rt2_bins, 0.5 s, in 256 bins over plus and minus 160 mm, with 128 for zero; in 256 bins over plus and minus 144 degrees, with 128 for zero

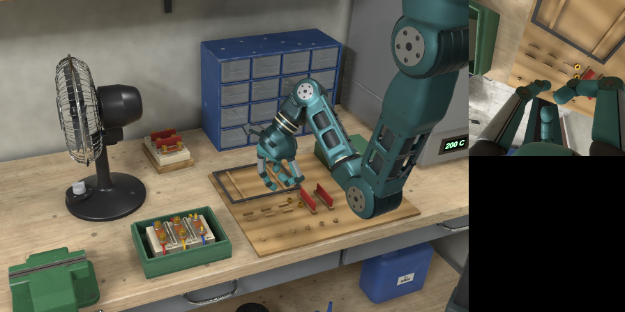R 390 -75 110, 1 1 -100, -59 -81 -1, 10, tips 0 0 152, 17 10 113, -17 10 112. Base. Camera -112 836 833, 48 -70 -53, -82 -57 2

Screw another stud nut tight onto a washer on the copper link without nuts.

0 103 72 105 128 128 122 238 128 128 128 128 128 128 128 128 128 128 128 128
